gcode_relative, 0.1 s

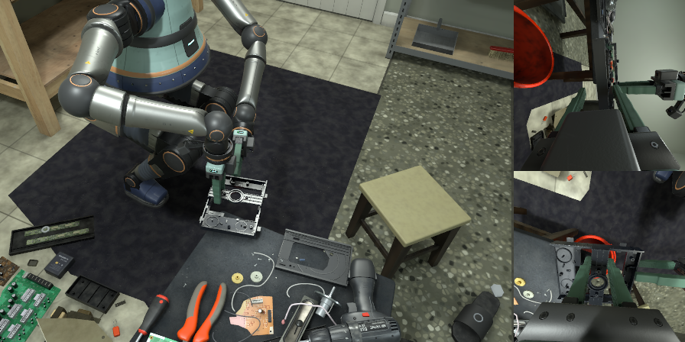R 435 -395 47, 0 0 -100, -20 98 0, 30. L 437 -302 17, 31 -93 -19, 4 -19 98, 52. Camera 766 -1006 865, -24 64 -73, 92 39 4

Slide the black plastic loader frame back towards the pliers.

T1 G91 G1 X0.2 Y-2.7 Z1.2 A0.3 B-0.4 C0.4 S0.0
T2 G91 G1 X-2.5 Y6.2 Z5.1 A1.1 B0.2 C-0.6 S52.0
